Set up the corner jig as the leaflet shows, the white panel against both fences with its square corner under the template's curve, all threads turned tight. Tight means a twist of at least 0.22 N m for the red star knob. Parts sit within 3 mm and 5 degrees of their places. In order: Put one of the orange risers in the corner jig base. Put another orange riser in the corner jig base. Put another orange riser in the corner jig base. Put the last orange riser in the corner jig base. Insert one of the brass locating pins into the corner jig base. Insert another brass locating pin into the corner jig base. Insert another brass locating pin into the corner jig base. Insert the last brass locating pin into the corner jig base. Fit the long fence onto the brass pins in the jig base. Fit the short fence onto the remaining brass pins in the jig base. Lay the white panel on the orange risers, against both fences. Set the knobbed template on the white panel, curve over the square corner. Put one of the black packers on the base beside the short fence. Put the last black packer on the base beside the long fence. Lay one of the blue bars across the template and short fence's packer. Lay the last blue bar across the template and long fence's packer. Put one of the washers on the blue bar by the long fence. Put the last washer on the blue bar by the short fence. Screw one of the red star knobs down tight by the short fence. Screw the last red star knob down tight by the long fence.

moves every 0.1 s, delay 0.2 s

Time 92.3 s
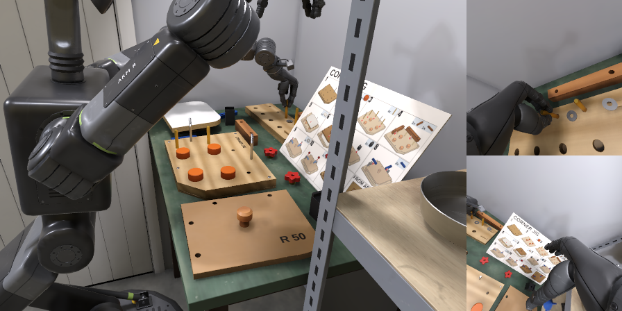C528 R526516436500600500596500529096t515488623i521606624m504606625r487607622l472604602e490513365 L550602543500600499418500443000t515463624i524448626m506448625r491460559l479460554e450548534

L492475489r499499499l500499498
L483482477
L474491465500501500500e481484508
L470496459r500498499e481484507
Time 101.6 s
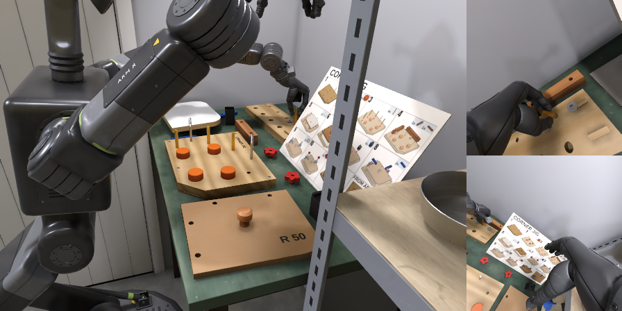C528 R525516436500600500596500529096t515488623i521606624m504606625r487607622l472604602e490513365 L556605527499600500406499466007t516467625i524445626m506443626r490460566l478461560e455550529

Lt501495498i499503499m500502498l500500499
Lt501491497i499504498m500504497r500500497l501500497
Lt501489496i499504498
Lm500506498r500500497l501499497
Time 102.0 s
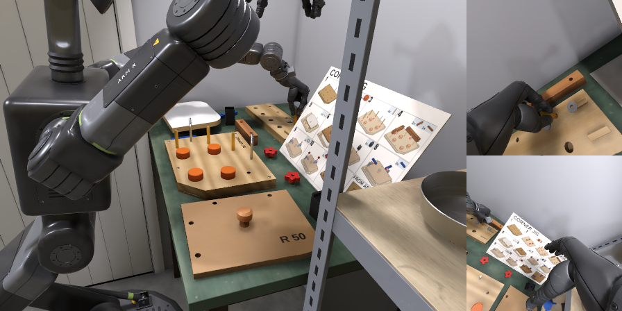C528 R525516436500600500596500529096t515488623i521606624m504606625r487607622l472604602e490513365 L556605527499600500406499466001t515464625i524449626m506446626r490460566l478461560e455549529

Lt500493498r500500497l501500498
Lr500500497l500500498
L499497499r500500497l500500498
L499493499i499503499l500500498
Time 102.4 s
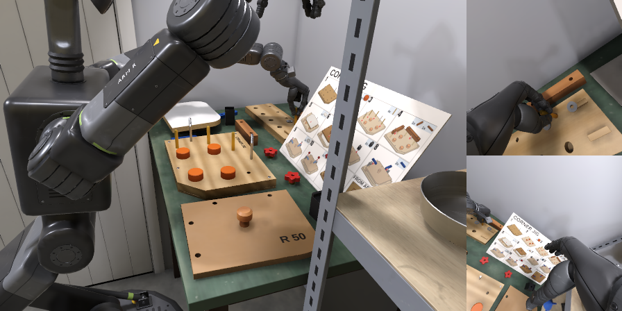C528 R525516436500600500596500529096t515488623i521606624m504606625r487607622l472604602e490513365 L556605527499600500406499466000t515462624i524449625m507445626r490460562l479460556e455550529

L499488499
L499482499r500499498l500499499
L499477498
L498471497500501500500
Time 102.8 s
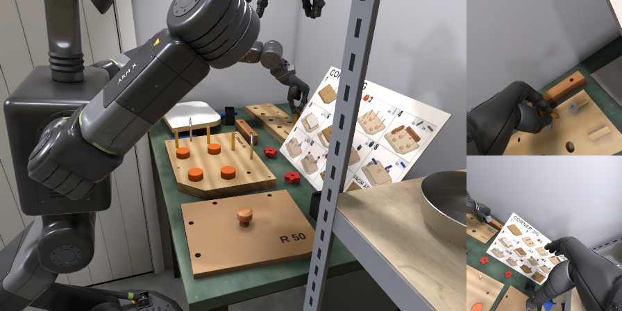C528 R526516436500600500596500529096t515488623i521606624m504606625r487607622l472604602e490513365 L556603527499600500406499466000t515463625i524450625m507445626r491460559l479460554e455549529

L496469493500502500500i500502499r499499499l500499499
L488475479500504500500e491484501
L480483463500507499500e485482506
L475491454500508499500
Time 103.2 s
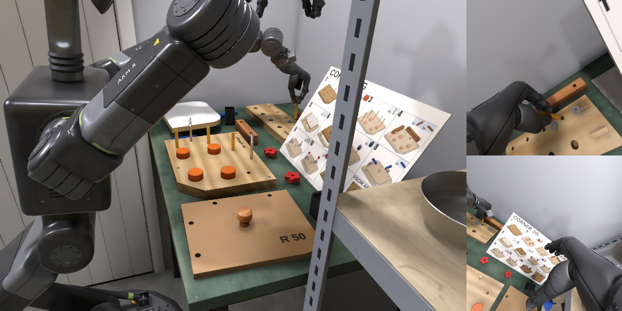C528 R525516436500600500596500529096t515488623i521606624m504606625r487607622l472604602e490513365 L555592526499600500406499467000t515463625i524450625m507445626r490459558l479459553e454545529

L473495452500509499500t501491497m499506496r500499500
L473499451500509500500t501490496m499507496r500499499
L474499451500509500500t501489496i499503499l500500499
L474499452499509500500t500490497r500499499e495492500
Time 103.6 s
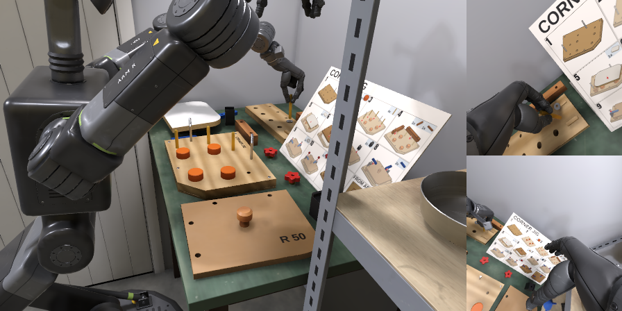C528 R525516436500600500596500529096t515488623i521606624m504606625r487607622l472604602e490513365 L546588508501600500402501478000t515463625i524450625m507446626r490458557l478459552e447538532

L474499451499509500500e497490497
L474499451500509500500e499490495
L473499450500510500500e502491493
L474498452500509499500e503491492
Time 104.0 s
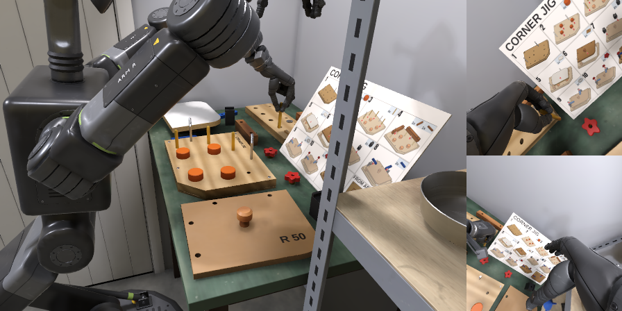C528 R525516436500600500596500529096t515488623i521606624m504606625r487607622l472604602e490513365 L534588488502600500400502491000t516461624i524449625m506446625r490457556l478459551e444534532

L474499451500509499500e505491490
L474499452500509500500e507492488
L474499452500510500500e509491485
L474499452500510500500e510491483
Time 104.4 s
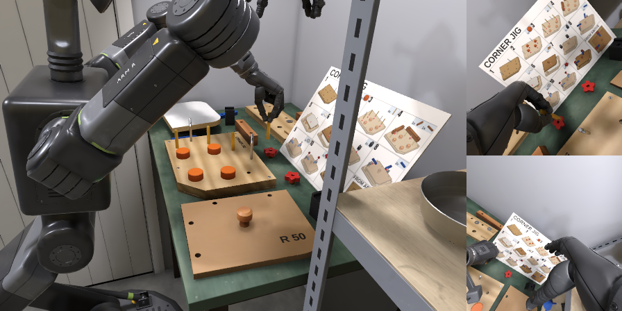C528 R525516435500600500596500529096t515488623i521606624m504606625r487607622l472604602e490513365 L523588467503600500400503505000t516461624i524449625m506446625r490457556l478459551e446530528

L475501455499508499500e511492482
L480511465499506500500
L486519476500505500500
L493522489
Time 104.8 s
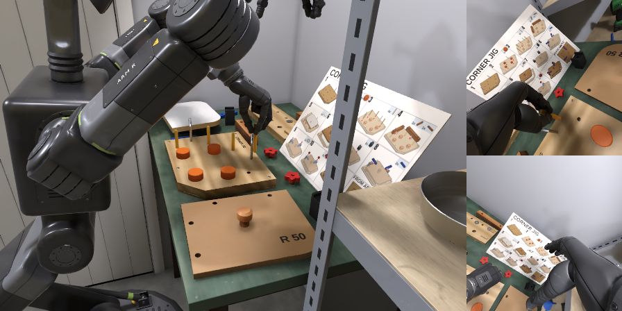C528 R525516435500600500596500529096t515488623i521606624m504606625r487607622l472604602e490513365 L512588447504600499402504518000t516461624i524449625m506446625r490457556l478459551e450526521

L498518497t498491497r500500499
L499509500
hold
hold
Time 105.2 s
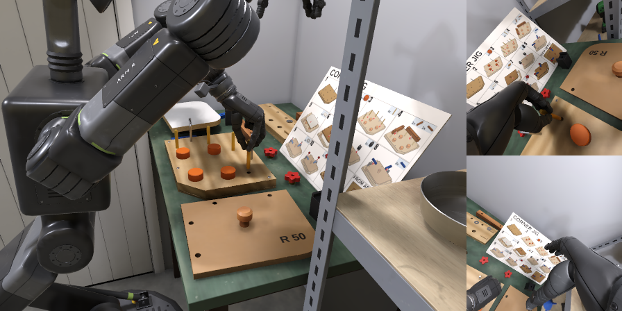C528 R526516435500600500596500529096t515488623i521606624m504606625r487607622l472604602e490513365 L508597441503600499403504522000t516461624i524449625m506446625r490457556l478459551e454529518

L499499500
hold
L500499499501500500500
L500499498502500499500
